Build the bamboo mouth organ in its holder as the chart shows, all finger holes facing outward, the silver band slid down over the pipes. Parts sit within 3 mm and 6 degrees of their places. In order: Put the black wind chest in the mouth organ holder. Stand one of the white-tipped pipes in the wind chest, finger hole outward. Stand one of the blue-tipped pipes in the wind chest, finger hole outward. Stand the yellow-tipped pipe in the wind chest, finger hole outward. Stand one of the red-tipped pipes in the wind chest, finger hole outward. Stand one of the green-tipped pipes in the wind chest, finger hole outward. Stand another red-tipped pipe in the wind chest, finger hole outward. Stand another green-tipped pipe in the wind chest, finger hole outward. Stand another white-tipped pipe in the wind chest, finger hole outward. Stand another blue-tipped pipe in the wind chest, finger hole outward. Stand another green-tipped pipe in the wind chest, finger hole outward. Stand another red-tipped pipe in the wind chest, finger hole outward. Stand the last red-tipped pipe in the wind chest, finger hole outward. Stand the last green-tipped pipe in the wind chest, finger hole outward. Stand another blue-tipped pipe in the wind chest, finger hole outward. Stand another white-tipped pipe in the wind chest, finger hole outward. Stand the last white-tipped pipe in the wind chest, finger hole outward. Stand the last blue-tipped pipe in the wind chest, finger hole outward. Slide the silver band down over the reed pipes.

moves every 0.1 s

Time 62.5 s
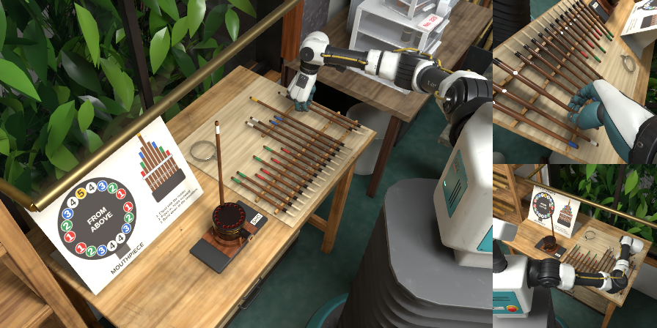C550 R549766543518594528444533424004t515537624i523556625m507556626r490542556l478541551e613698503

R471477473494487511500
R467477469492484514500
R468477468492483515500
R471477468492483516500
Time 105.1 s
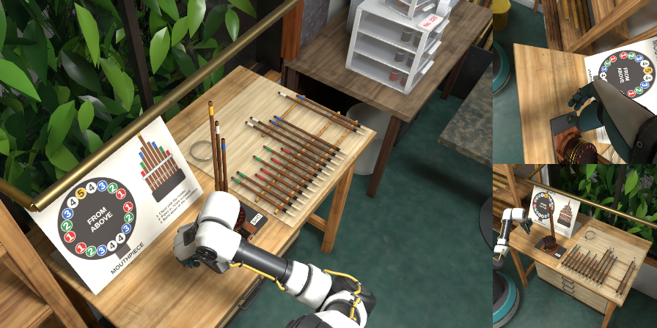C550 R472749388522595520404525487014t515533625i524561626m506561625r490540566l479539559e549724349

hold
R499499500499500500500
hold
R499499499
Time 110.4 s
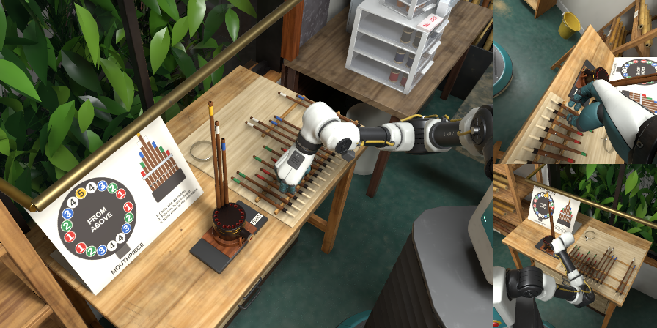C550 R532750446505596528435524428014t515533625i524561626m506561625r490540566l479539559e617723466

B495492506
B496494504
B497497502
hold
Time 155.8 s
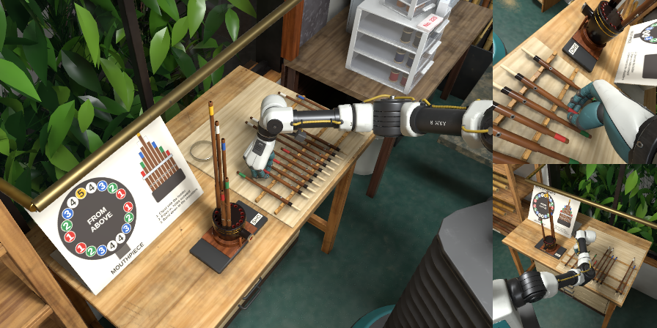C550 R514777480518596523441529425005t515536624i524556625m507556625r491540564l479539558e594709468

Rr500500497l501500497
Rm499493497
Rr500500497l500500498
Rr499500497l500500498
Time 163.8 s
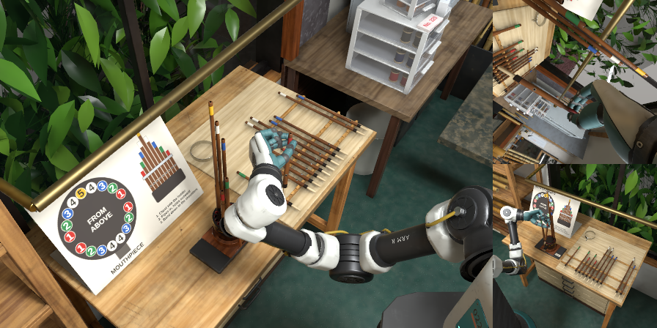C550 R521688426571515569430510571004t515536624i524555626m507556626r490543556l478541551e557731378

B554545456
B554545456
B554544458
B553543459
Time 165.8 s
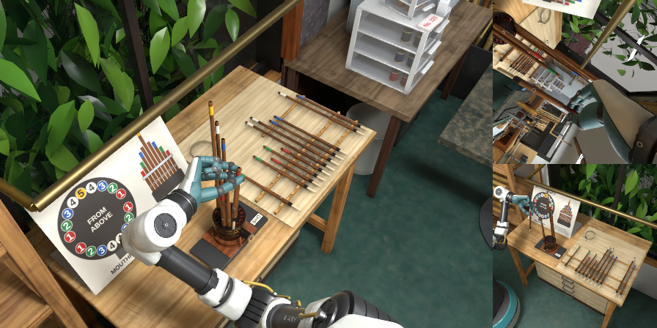C550 R494688403592515537461510592004t515536624i525555626m507556626r490543556l478541551e508731345

hold
R497499498
R492503500501502499500
R486509502501505498500
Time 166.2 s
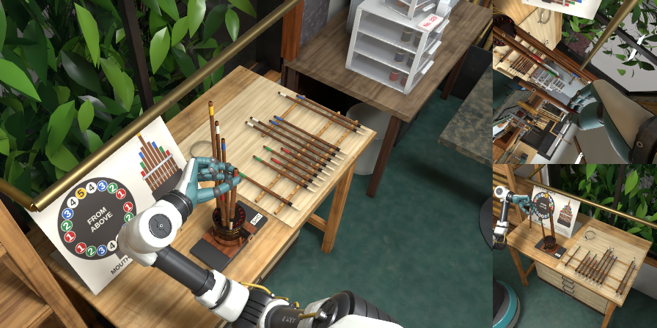C550 R491689403593514535463509593004t515536624i525555626m507556626r490543556l478541551e507731344

R478514505502507497500
R472518507503508496500
R469520509504508496500
R470520511504508495500
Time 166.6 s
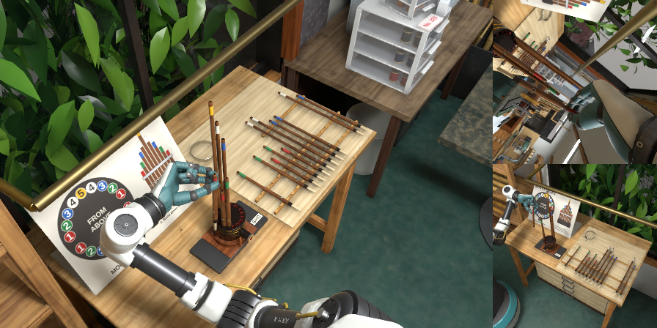C550 R479697407597507524475507597004t515536624i525555626m507556626r490543556l478541551e499728342

R473520513505507495500
R477520514505506495500
R480521512505504495500
R483520508504502496500
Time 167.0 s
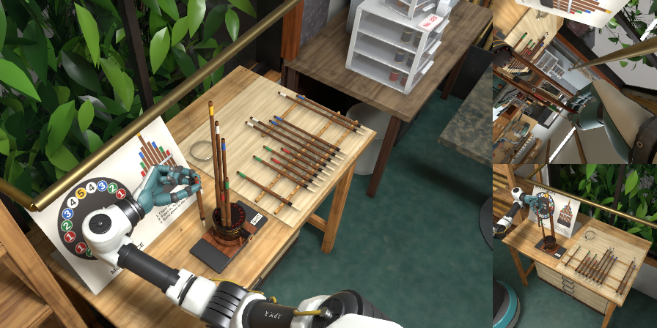C550 R469707412599498516484502599004t515536624i525555626m507556626r490543556l478541551e492722344

R492517504503500498500
R500511501
R504507500500499500500
R503503500
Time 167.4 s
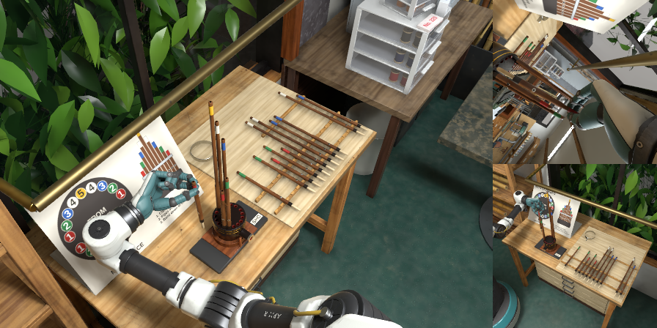C550 R469712413599496517483500599004t515536624i525555626m507556626r490543556l478541551e491722343

hold
hold
hold
R506500504501503501500t503515495i498493497
R512502510502506501500
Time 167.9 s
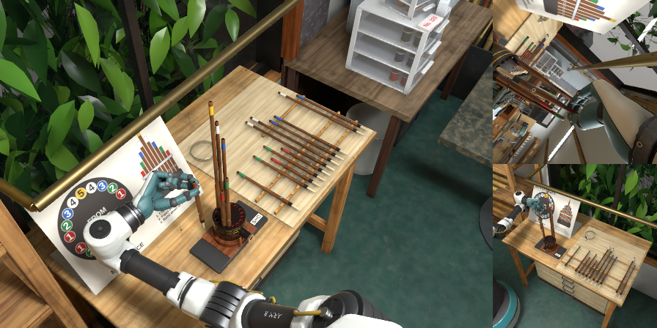C550 R469712414599497516484500599004t515536625i524555626m507556626r490543556l478541551e491721344

R516504513502507501500
R515504512502506501500
R514504508501504501500
R513503502
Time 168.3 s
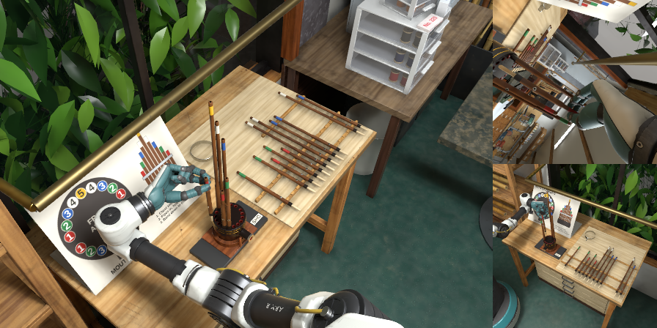C550 R475715419600498507493497600004t516536625i524555626m507556626r490543556l478541551e493720349

R509502499
R505500499
R502499499
hold
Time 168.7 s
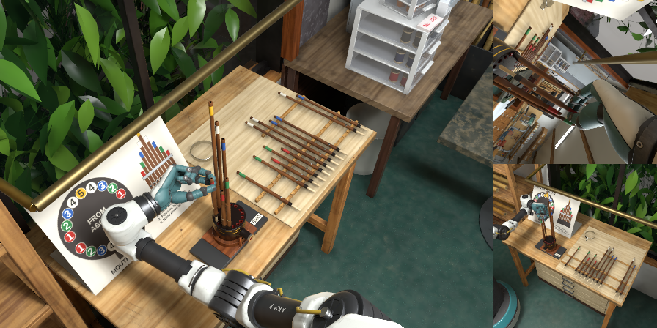C550 R478716420600498507493497600004t516536625i524555626m507556626r490543556l478541551e495721349

hold
hold
R501499499499501499500
R502499499498501498500
R502499499
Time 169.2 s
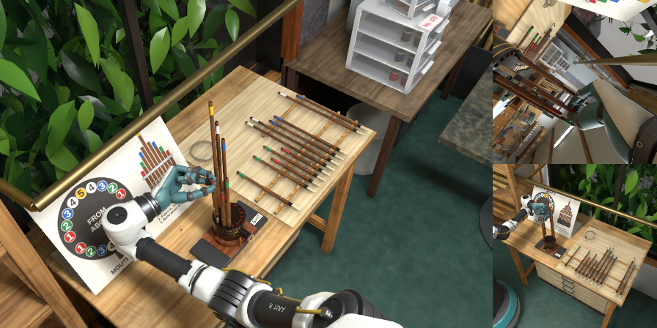C550 R478716420600496506494499600004t516536625i524555626m507556626r490543556l478541551e495721349

Rm499494498
hold
hold
R500499498500499500500
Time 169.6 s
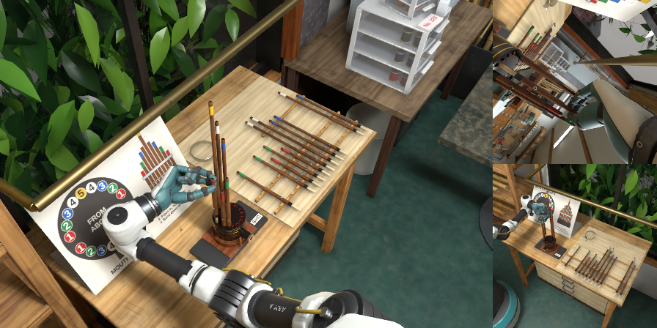C550 R478716420600496506494499600004t516536625i524555626m506556626r490543556l478541551e495721349

R500500498
R501501498500499499500
R501502499
hold
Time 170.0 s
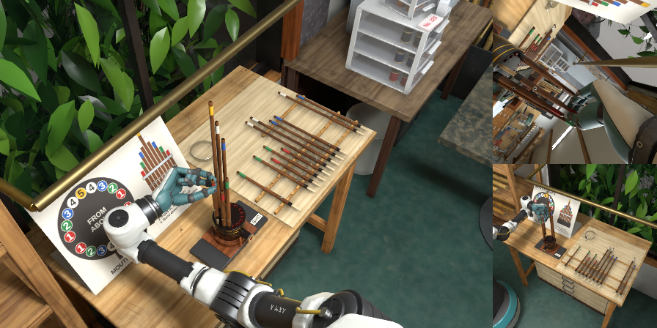C550 R478718420600495507493500600004t516536625i524555626m506556626r490543556l478541551e496722349

hold
hold
R501501498
R501504498501500499500
R501505498t501515494
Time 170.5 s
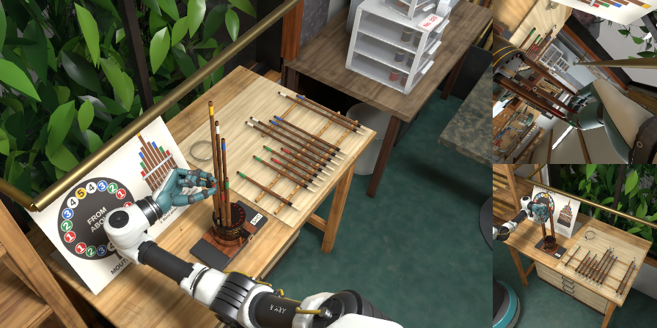C550 R478719420600495507493499600004t516536625i524555626m506556626r490543556l478541551e496722349

R501505499
R502506499500500501500
R502507499500500502500
R502506499
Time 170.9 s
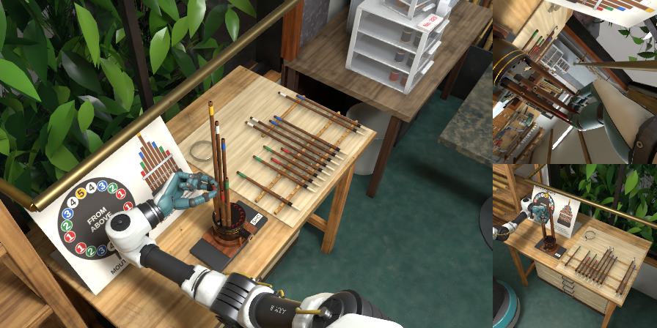C550 R479722420600495507493499600004t515537624i524556626m506556626r490543556l478541551e496722348

R502506499500500501500
hold
hold
hold
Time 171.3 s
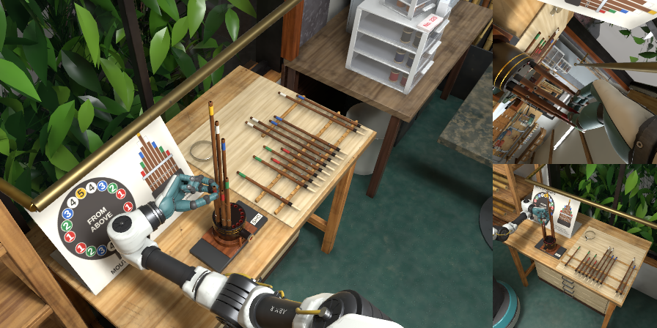C550 R479724420600496507493499600004t515537624i524556626m506556626r490543556l478541551e496723348

R501498498500497500500
R501498497500495500500
hold
hold
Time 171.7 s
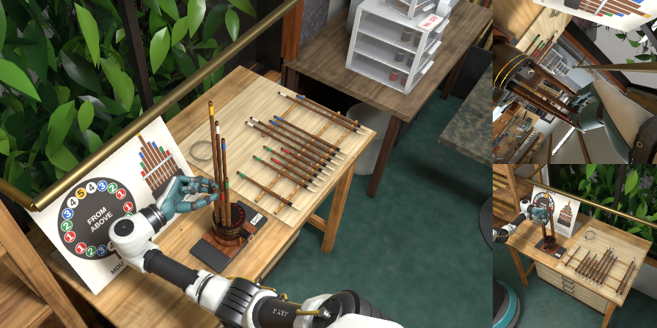C550 R479724420599496512488499599004t515537624i524556626m506556626r490543556l478541551e499725347

hold
R500498499500497500500t502513496i498492497m500493496
R501498498500494500500
R501498497500494500500
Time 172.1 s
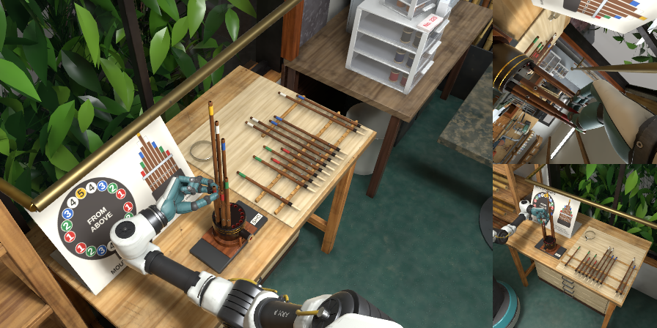C550 R479724420599496516484500599004t515537624i524555626m507556626r490543556l478541551e500726346

R501498497500495500500
hold
hold
hold
Rt501507498i499496499m499496499
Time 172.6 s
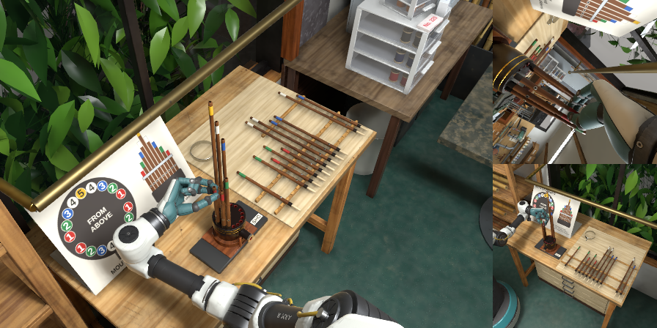C550 R479724420598496520480500598004t515537624i524555626m507556626r490543556l478541551e502728345

Rt501500500i500500501m500499500
Rt500498500i500502500m500502500
Rt500496500i500504499m500504499
Ri500505499
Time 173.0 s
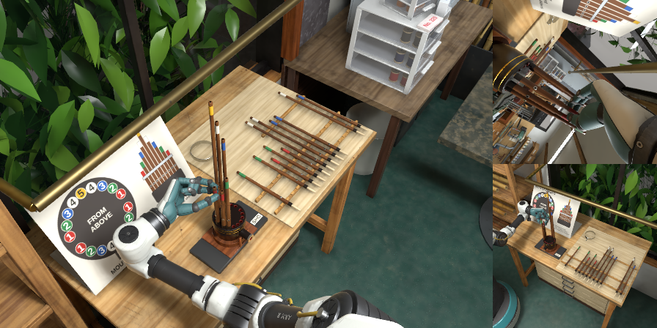C550 R479724419598496520480500598009t515534624i524558626m507558626r490543556l478541551e502728345

Ri500503500m500503500
Ri500502500m500502500r500498503l501498502
Rr500498506l501498505
Rr500498506l501498505
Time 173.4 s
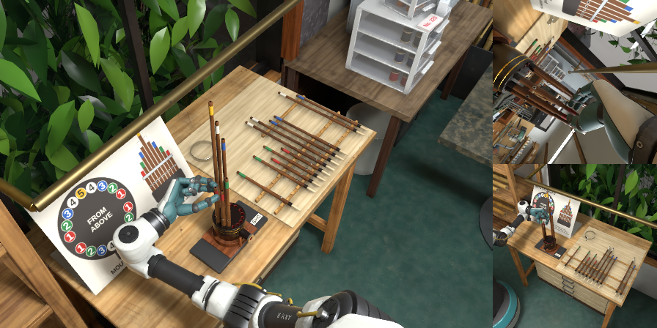C550 R479724419598496520480500598014t515533624i524561626m507561626r490541559l479540553e502728345

Rr500500503
Rr500500502l500500502
Ri499500500r500500502l500500502
hold
R495498497r500500502l500500502
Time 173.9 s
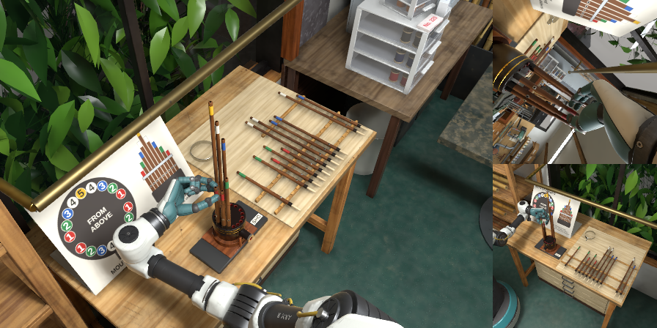C550 R479724419598496520480500598014t515532624i523561625m507561626r490540564l479539558e502728345

R484499495r500500502
R475495497500497502500r500500502
R473488502499493504500
R477480506498488507500
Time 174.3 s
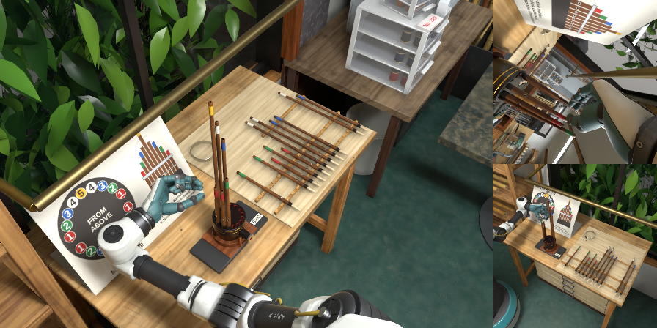C550 R470723420597498524476500597014t515532624i523561625m507561626r490540566l478539559e496724344

R484474507497484508500
R492470504496481509500
R499468500496480508500
R504468495496481507500
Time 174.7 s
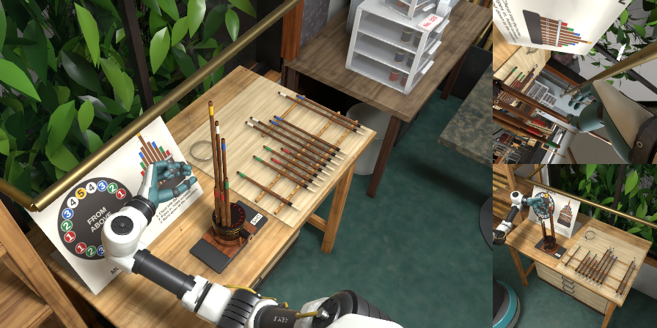C550 R465710423585513551448501586014t515532624i523561625m507561626r490540566l478539559e499728342

R508470491496481506500
R512472487495482505500
R517475482495483504500
R522476477495483504500
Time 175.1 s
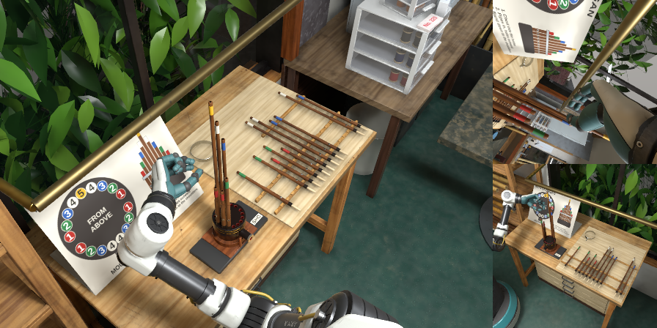C550 R470700418567524570428502569014t515532624i523561625m507561626r490540566l478539559e508733341

R527478474495484503500
R529479473496486502500
R529480473497488501500
R524483476497490500500
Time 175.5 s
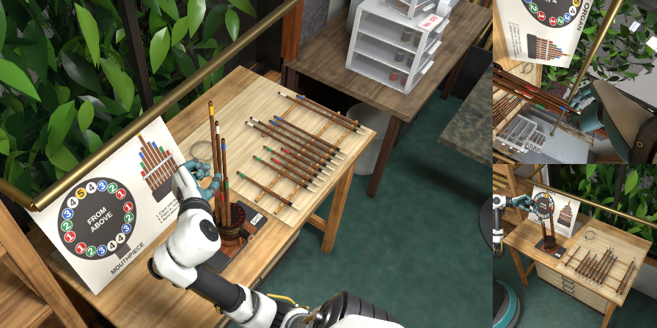C550 R482693407551529581415503552014t515532624i523561625m507561626r490540566l478539559e520736341

R516489483497492499500
R507495490498495499500
R502497495499498500500
hold
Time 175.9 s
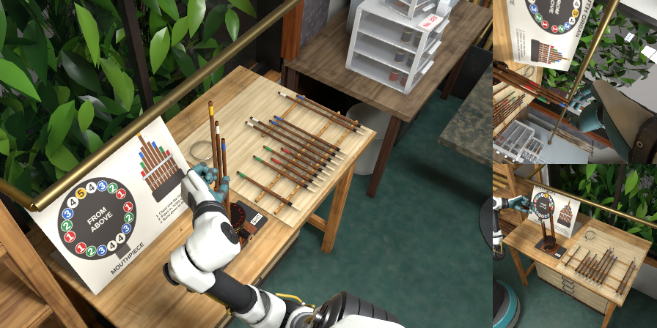C550 R484691404545531584411505546014t515532624i523561625m507561626r490540566l478539559e523737342

hold
hold
hold
hold
B498497500
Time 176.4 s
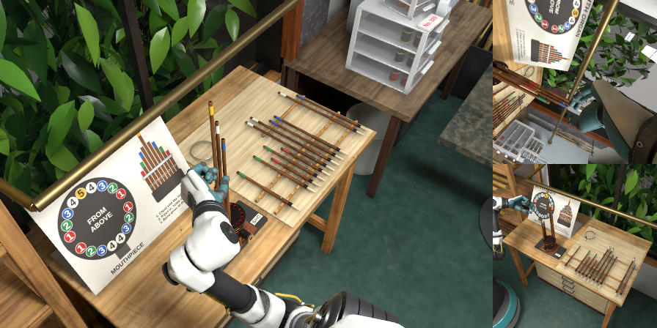C550 R484691404546531583412505546014t515532624i523561625m507561626r490540566l478539559e523737342

B494493500
B489487500
B484482500
B480478501
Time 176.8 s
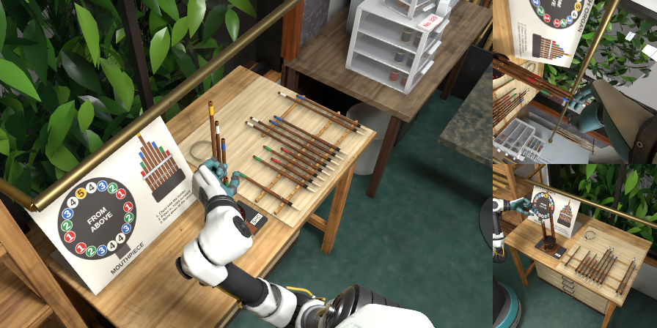C550 R491691408546531583412505546014t515532624i523561625m507561626r490540566l478539559e530736346

B477474501
B474470501
B472468500
B470466500
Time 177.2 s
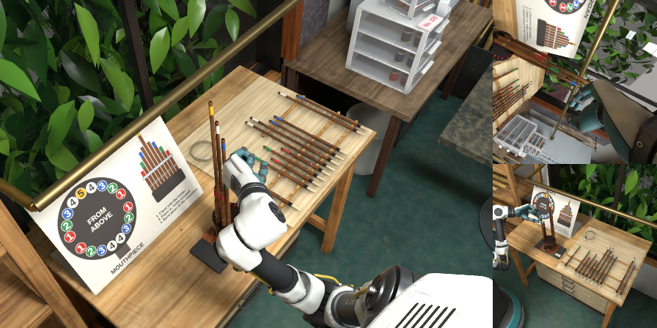C550 R507691416545531583411505546014t515532624i523561625m507561626r490540566l478539559e544736352

B469465501
B470465501
R500498498 B470466501
B472468501
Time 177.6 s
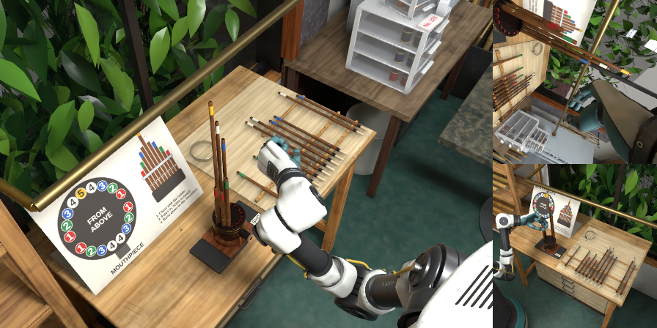C550 R525691424545531584411505546014t515532624i523561625m507561626r490540566l478539559e561737361

B474471500
B477474500
B481478501
B484482501
